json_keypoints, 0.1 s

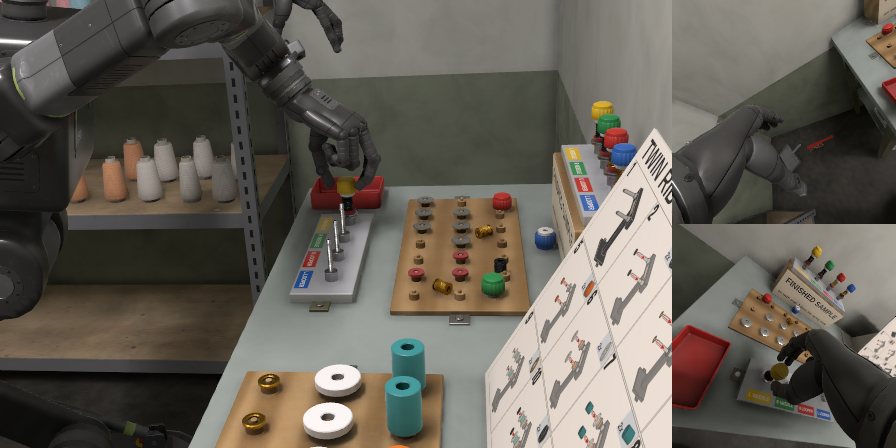R 483 -141 84, 3 -2 -100, 91 -41 3, 32, tips 15 23 124, 23 71 126, 6 71 125, -10 40 66, -21 39 60. L 468 253 196, 0 0 -100, -100 0 0, 96, tips 15 12 123, 21 -106 124, 4 -106 125, -13 -107 122, -28 -104 102. Base. Camera 363 -1309 508, 8 92 -39, 99 -12 -7
{"right": {"points": [480.2, -138.5, 203.5, 459.5, -129.7, 82.7, 507.3, -151.4, 84.4], "thumb": [15.0, 23.3, 124.3], "index": [23.3, 70.6, 125.7], "middle": [6.0, 71.0, 125.3], "ring": [-9.7, 40.1, 66.2], "little": [-21.0, 38.9, 59.6]}, "left": {"points": [468.2, 253.2, 315.8, 409.9, 252.8, 196.0, 525.9, 252.9, 195.7], "thumb": [15.1, 12.0, 123.1], "index": [21.1, -105.7, 124.2], "middle": [4.0, -106.2, 125.3], "ring": [-12.5, -106.9, 121.5], "little": [-28.1, -104.4, 102.2]}, "base": [0.0, 0.0, 0.000]}

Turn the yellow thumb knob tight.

{"right": {"points": [479.8, -142.3, 202.5, 457.6, -144.0, 81.7, 509.7, -139.0, 83.4], "thumb": [15.1, 23.2, 124.3], "index": [23.3, 70.6, 125.8], "middle": [5.9, 70.9, 125.2], "ring": [-9.8, 39.9, 65.5], "little": [-20.8, 38.8, 59.7]}, "left": {"points": [468.4, 252.8, 315.8, 410.0, 252.6, 195.9, 526.0, 252.7, 195.6]}, "base": [-0.1, -0.1, 0.000]}
